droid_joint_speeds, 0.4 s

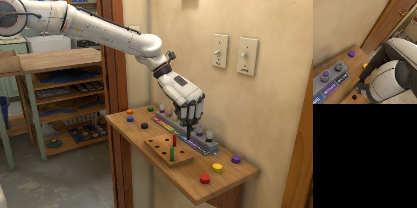R joints 9 33 79 -57 61 75, 759 -214 129, 13 3 -99, 24 -97 0, 0, tips 22 49 176, 23 79 179, 9 62 95, -14 57 85, -30 58 76. Torso joints 483. Camera 161 -786 528, 58 73 -37, 78 -62 -1

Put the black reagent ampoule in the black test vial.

[0.03, 0.51, -1.00, 0.05, 0.46, -0.53, 1.00, 0.000, 0.000, 0.000, 0.000, 0.000, 0.000, 0.000, 0.003, -0.008, 0.001, 0.005, -0.008, -0.001, 0.002, -0.005, 0.000]
